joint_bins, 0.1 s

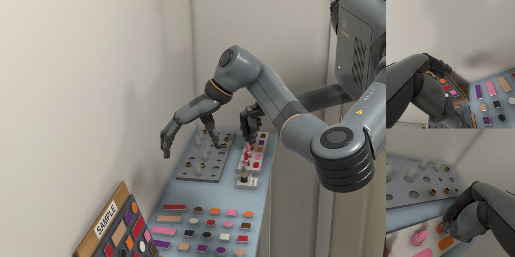R joints -38 25 -12 126 -22 -78 85, 304 -395 52, 1 -1 -100, 40 -91 1, 0, tips 17 38 123, 24 51 123, 6 56 124, -13 42 57. L joints 49 54 -58 131 34 -90 79, 512 77 274, 0 0 -100, -100 0 0, 96, tips 17 13 122, 29 -106 123, 6 -107 125, -18 -107 121. Torso joints 823. Base. Camera 552 1168 821, -4 -91 -42, -100 6 -4

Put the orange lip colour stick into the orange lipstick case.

128 130 129 132 130 125 128 0 128 128 128 128 128 128 128 128 128 128 128 128 128 128 128 128 128 128 128 255 128 128 128 128 128 128 128 128 128 128 128 128 128 128 128 128
